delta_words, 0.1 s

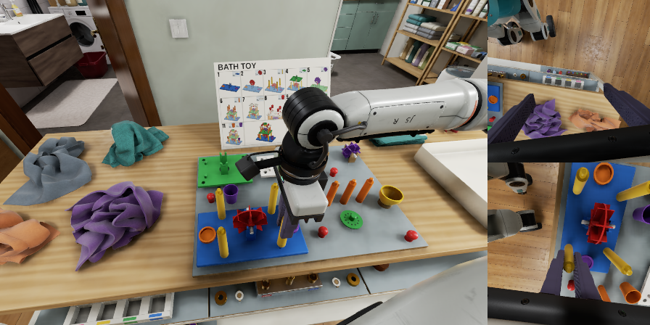R 85 403 237, 0 100 0, -12 0 99, 17. L -407 165 20, 0 100 0, -91 0 -41, 128. Base. Head -24 43. Camera 520, 0 68 73, 100 0 0

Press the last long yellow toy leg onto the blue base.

R down 5 close 17 L right 0 E499500
